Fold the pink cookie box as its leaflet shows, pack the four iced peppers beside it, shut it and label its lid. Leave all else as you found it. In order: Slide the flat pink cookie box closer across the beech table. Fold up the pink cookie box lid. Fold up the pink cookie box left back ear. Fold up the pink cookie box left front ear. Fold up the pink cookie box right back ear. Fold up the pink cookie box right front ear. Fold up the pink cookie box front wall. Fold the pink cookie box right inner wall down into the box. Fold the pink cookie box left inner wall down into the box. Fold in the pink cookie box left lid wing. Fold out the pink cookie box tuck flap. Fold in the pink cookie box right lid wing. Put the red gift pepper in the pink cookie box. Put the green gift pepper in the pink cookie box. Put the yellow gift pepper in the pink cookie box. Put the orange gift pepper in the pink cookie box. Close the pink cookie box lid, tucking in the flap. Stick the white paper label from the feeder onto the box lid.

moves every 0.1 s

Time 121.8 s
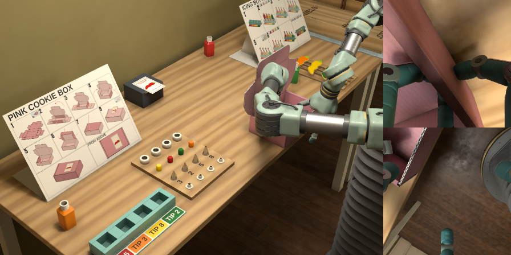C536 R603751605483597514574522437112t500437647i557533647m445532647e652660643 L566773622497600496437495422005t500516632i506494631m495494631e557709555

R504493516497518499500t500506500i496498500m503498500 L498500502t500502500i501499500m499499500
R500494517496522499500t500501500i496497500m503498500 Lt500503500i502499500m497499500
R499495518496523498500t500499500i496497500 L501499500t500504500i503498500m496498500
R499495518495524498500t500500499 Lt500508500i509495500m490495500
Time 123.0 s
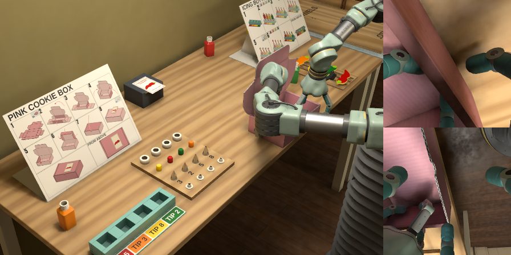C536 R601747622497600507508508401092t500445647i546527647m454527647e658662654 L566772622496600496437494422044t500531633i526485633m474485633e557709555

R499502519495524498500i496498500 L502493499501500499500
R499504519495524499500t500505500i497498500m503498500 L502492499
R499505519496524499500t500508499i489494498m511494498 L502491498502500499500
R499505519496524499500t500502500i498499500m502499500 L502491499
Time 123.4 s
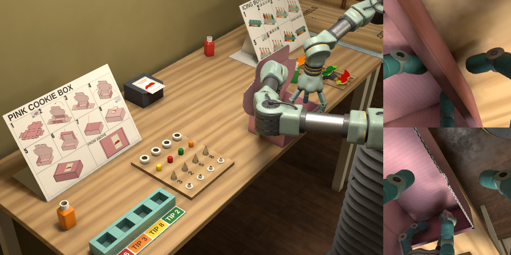C536 R601749628500600502480502402075t500453646i539523646m461523646e659665658 L566770622497600497437496422044t500531633i526485633m474485633e557708554

R499505519496525499500m499500500 L502491499501500499500
R500504519495525499500 L502491499501500499500
R500505519495525498500t500499500 L502491499501500499500
R500504519495524498500 L502491499502500499500
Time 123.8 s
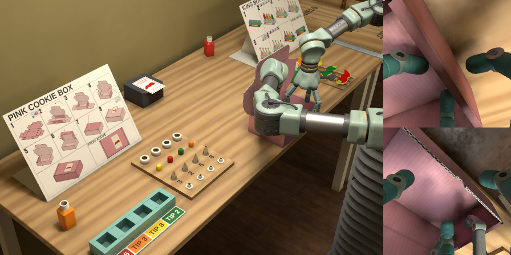C536 R600751635502600496453498412081t500451647i541524647m458524647e661669662 L567768622499600498437498422044t500531633i526485633m474485633e556707553

R499504518496523499500 L502489498t500498500i499501500m501501500
R500504516496521499500 L502484498501500499500
R500503512497516499500 L503472499501500499500
L503456499
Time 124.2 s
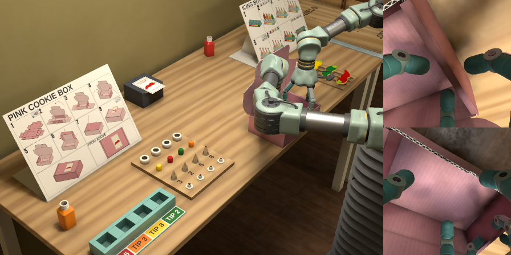C536 R599752640502600492434495425081t500451647i541524647m458524647e663672665 L567762621500600500437500422041t500529633i525485632m475486633e556705552

R501500503500504500500 L503454499
R502499500 L503467499
hold
hold
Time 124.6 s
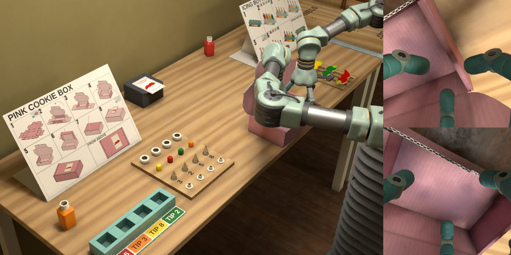C536 R599752640502600492432495426081t500451647i541524647m458524647e663672665 L567752621500600500437500422041t500529633i525486632m475486633e556698552

hold
hold
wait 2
R503498500
R504498499
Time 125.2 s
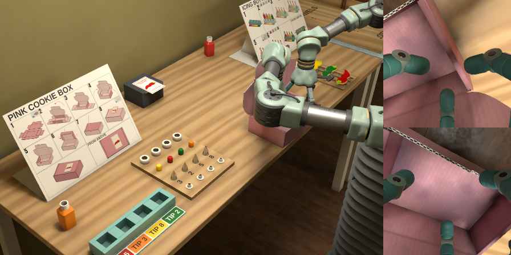C536 R599752640502600492433495426081t500451647i541524647m458524647e663672665 L567752621500600500437500422041t500529633i525486632m475486633e556698552

R504498499 L502498500
hold
R502498500
R502498500
hold
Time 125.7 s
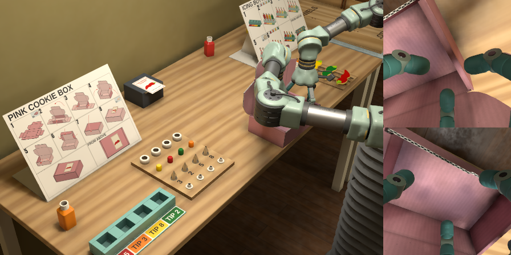C536 R600752640502600492433495426081t500451647i541524647m458524647e663672665 L568752621500600500437500422041t500529633i525486632m475486633e556698552

hold
R502505499500501500500 L496496495505506501500t500505501i504498502m496497502
R502512499 L492494491510512502500t500505502
R502517498500502500500 L487493487514516502500
R501518497500502500500 L487493486516517502500
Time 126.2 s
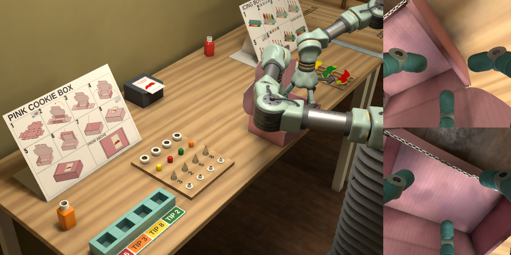C536 R600755640502600492432495427081t500451647i541524647m458524647e663674666 L566751620499600507431504427049t500533634i528484634m472484634e554699545

R501518498500502500500 L486493486516517502500m499500500
R502519498500502500500 L486493487516517502500
R502519498500502500500 L486492488516517502500
R502518498500502500500 L486493487516517503500
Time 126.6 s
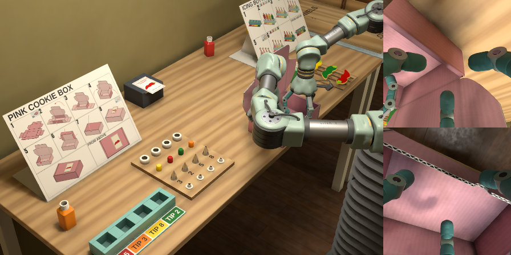C536 R600762639502600492430495429081t500451647i541524647m458524647e662678666 L560749615500596527417516447050t500533635i528484634m471483634e553702530

R502518498500502501500 L486493487516517503500
R501518498500503501500 L486493487516518502500t500502502i504498505m496498505
R502516498 L487494490516518502500t500504504
R502514499500503500500 L487495494517517502500i503498504
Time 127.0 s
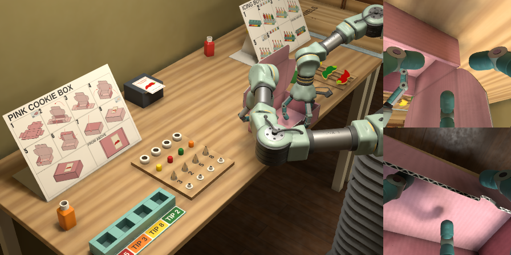C536 R600768638501600492428495431081t500451647i541524647m458524647e661682666 L555747612505590544408521468056t500535637i532482638m468482638e554706517

R502510500500503500500 L488497500517517502500
R502507500500503500500 L488498505516517502500
R501505500500503500500 L488499508516517502500
R501503500500503500500 L488499509516517502500
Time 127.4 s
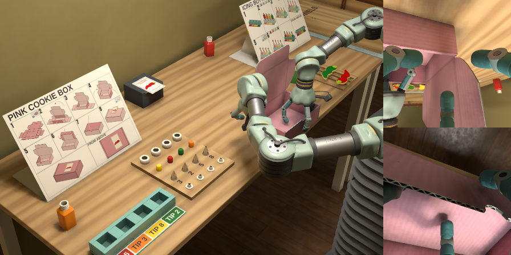C536 R600772638501600492426495433081t500451647i542524647m458524647e660684667 L551746613514580558403523491059t500537639i532481639m467481639e555710510

R501503500500503500500 L488500508516517502500
R501503499500503500500 L488499509517517503500
R502503499500503500500 L489499509517517503500
R502503500500503500500 L490500510516516503500
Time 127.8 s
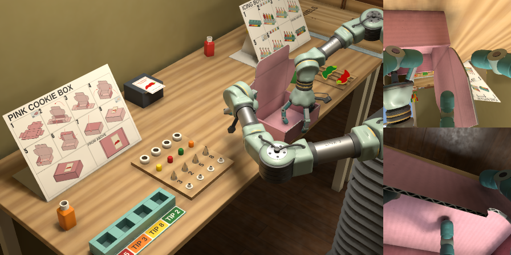C536 R600773638501600492423495436081t500451647i541524647m458524647e660685666 L547746616525569568403520515059t500537639i532481639m467481639e556714510

R502505500500503500500 L499503515512512502500
R502506500 L509508521507507501500
R502507500 L519509526
L523509526501501501500
